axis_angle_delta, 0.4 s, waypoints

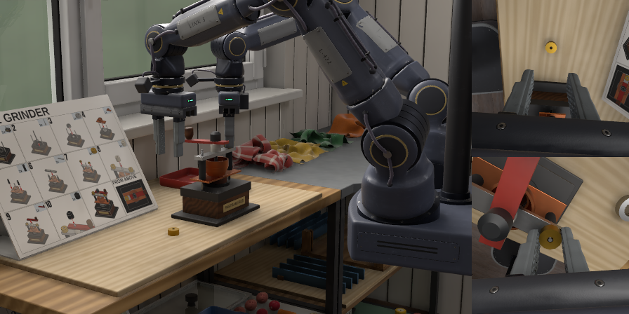R 492 -7 175, 0 0 -100, 40 -92 0, 24. L 520 235 199, 0 0 -100, 98 -18 0, 36. Base. Camera -208 1578 520, 39 -90 -22, -92 -40 0

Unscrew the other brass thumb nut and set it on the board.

right position: 0.0 0.0 0.0; rotation: 0.00 0.00 1.00 21.5; gripper: 3.7
left position: 0.0 0.0 0.0; rotation: 0.03 -0.05 1.00 0.3
base: 0.0 0.0 0.0
